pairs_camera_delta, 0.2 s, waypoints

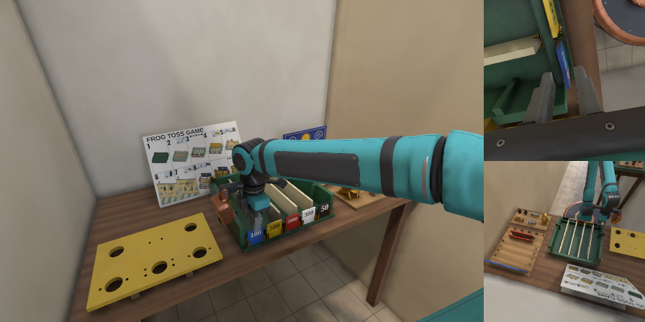R 37 190 673, 5 90 43, 41 38 -83, 24. Base. Camera 1354, -6 -90 -43

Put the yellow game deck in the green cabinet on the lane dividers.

position x=-29 y=-22 z=-26 rotation rx=-0.1 ry=+0.0 rz=-0.1 grip=+14 | base forward=+0 left=+0 turn_left=+0.0
